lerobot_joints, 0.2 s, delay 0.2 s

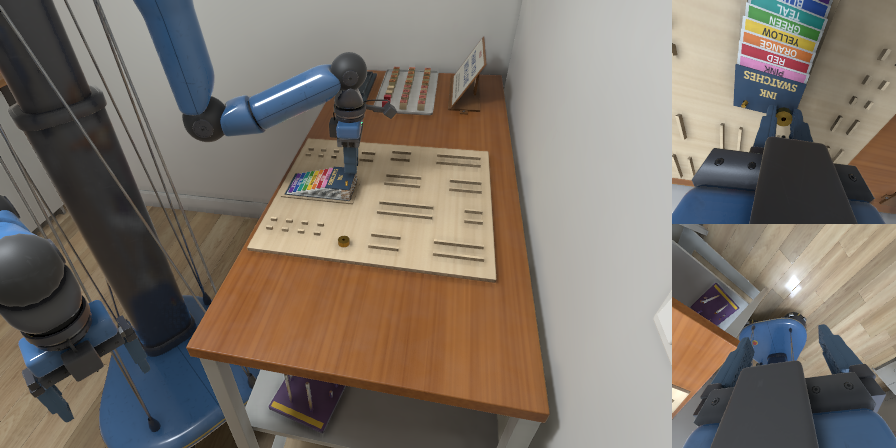R joints -7 9 105 0 -114 7, 474 -166 90, 0 0 -100, 0 -100 0, 94. L joints 53 -3 115 0 -111 168, 275 475 66, 0 0 -100, -66 75 0, 23. Torso joints 730. Base. Camera 940 -117 626, -60 48 -64, 66 75 -5
{"right_j1.pos": -7.2, "right_j2.pos": 8.7, "right_j3.pos": 104.8, "right_j4.pos": 0.0, "right_j5.pos": -113.5, "right_j6.pos": 7.2, "right_grip.pos": 100, "left_j1.pos": 53.1, "left_j2.pos": -3.5, "left_j3.pos": 114.6, "left_j4.pos": -0.1, "left_j5.pos": -111.1, "left_j6.pos": 167.9, "left_grip.pos": 24, "t1.pos": 729.9, "forward.pos": 0.0, "left.pos": 0.0, "turn_left.pos": 0.0}

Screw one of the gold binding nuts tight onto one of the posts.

{"right_j1.pos": -7.2, "right_j2.pos": 8.7, "right_j3.pos": 104.7, "right_j4.pos": 0.0, "right_j5.pos": -113.5, "right_j6.pos": 7.2, "right_grip.pos": 100, "left_j1.pos": 53.1, "left_j2.pos": -3.5, "left_j3.pos": 114.1, "left_j4.pos": -0.1, "left_j5.pos": -110.5, "left_j6.pos": 167.9, "left_grip.pos": 20, "t1.pos": 729.9, "forward.pos": -0.1, "left.pos": 0.0, "turn_left.pos": 0.0}
